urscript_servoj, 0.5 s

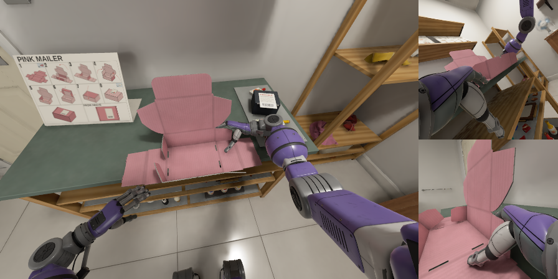R joints 59 17 -5 55 90 -80 -49, 545 -113 774, -24 71 -66, 72 59 36, 84, tips 30 -1 125, 21 100 125, 4 97 125, -12 94 122. L joints 6 15 22 92 109 -74 -103, 343 213 716, 43 -58 -70, -41 56 -72, 96, tips 15 12 123, 21 -106 124, 4 -106 125, -13 -107 121. Torso joints 395. Base. Head -9 52. Camera 171 -11 1268, 61 -9 -78, -15 -99 0
servoj([1.0220, 0.2935, -0.0834, 0.9530, 1.5671, -1.3960, -0.8543]) # right
rq_move(31) # right
set_thumb([0.030, -0.001, 0.125]) # right
set_index([0.021, 0.100, 0.125]) # right
set_middle([0.004, 0.097, 0.125]) # right
set_ring([-0.012, 0.094, 0.122]) # right
servoj([0.1012, 0.2617, 0.3842, 1.6100, 1.8991, -1.2892, -1.7932]) # left
rq_move(0) # left
set_thumb([0.015, 0.012, 0.123]) # left
set_index([0.021, -0.106, 0.124]) # left
set_middle([0.004, -0.106, 0.125]) # left
set_ring([-0.013, -0.107, 0.121]) # left
set_torso([0.395])
set_base([0.000, 0.000, 0.0000])
set_head([-0.1494, 0.9016])

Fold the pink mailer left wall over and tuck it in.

servoj([1.0044, 0.2872, -0.0740, 0.9547, 1.5712, -1.3839, -0.8872]) # right
rq_move(21) # right
set_thumb([0.015, -0.005, 0.124]) # right
set_index([0.021, 0.098, 0.126]) # right
set_middle([0.004, 0.098, 0.125]) # right
servoj([0.2656, 0.2229, 0.3046, 1.3348, 1.9315, -1.3041, -1.9666]) # left
set_middle([0.004, -0.107, 0.125]) # left
set_ring([-0.012, -0.107, 0.121]) # left
set_torso([0.394])
set_base([0.000, 0.000, -0.0001])
